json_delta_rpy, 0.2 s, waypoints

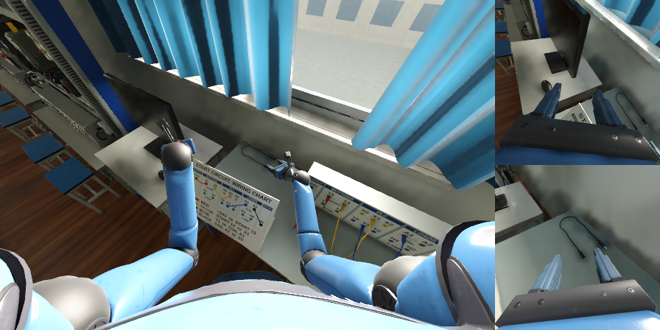R 657 -176 123, 78 32 -54, 41 -91 6, 60. L 574 225 382, 77 28 -57, 34 -94 0, 60. Base. Camera 105 -4 847, 61 -3 -79, -5 -100 0

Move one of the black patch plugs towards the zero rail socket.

{"right": {"position": {"x": 17.9, "y": -2.8, "z": -31.9}, "rotation": {"roll": -1.1, "pitch": 7.8, "yaw": -0.3}}, "left": {"position": {"x": 0.2, "y": 0.1, "z": -0.1}}, "base": {"forward": 0.0, "left": -0.1, "turn_left": 0.0}}
